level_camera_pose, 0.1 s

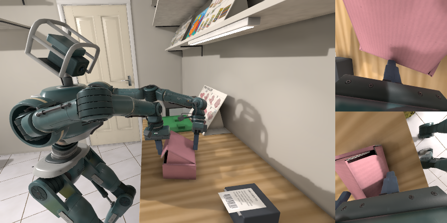R -54 414 691, 8 100 0, -99 8 12, 0. L 113 413 715, -14 93 -35, 8 36 93, 0. Base. Camera 500, -1 30 95, 100 5 0
R487604423508600500401508512000 L528603429486593465508536593000 B500500500

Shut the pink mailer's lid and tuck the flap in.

R490604423514599499402514512000 L528605429485593466508536593000
